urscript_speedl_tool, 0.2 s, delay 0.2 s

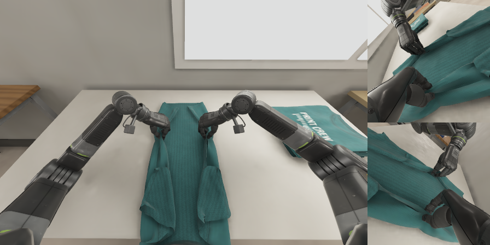R 101 472 341, 2 100 0, -98 2 18, 0, tips 17 36 125, 21 52 126, 8 50 127, -13 47 122, -27 49 110. L -98 473 338, -2 100 -1, -98 -2 -18, 0, tips 15 -36 125, 21 -50 126, 2 -49 125, -12 -47 121, -28 -49 109. Base. Head 0 42. Camera 1308, 0 75 67, 100 0 0

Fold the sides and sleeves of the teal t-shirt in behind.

speedl(in_tool([-0.011, 0.035, 0.002, 0.14, -0.03, 0.00]), a=5) # right
rq_move(255) # right
set_thumb([0.000, 0.000, 0.000]) # right
set_index([0.000, 0.000, 0.000]) # right
set_middle([0.000, 0.000, 0.000]) # right
set_ring([0.000, 0.000, 0.000]) # right
set_little([0.000, 0.000, 0.000]) # right
speedl(in_tool([-0.008, -0.035, 0.008, -0.10, 0.00, 0.00]), a=5) # left
rq_move(255) # left
set_thumb([0.000, 0.000, 0.000]) # left
set_index([0.000, 0.000, 0.000]) # left
set_middle([0.000, 0.000, 0.000]) # left
set_ring([0.000, 0.000, 0.000]) # left
set_little([0.000, 0.000, 0.000]) # left
set_base([0.000, 0.000, 0.00])
set_head([0.00, 0.00])
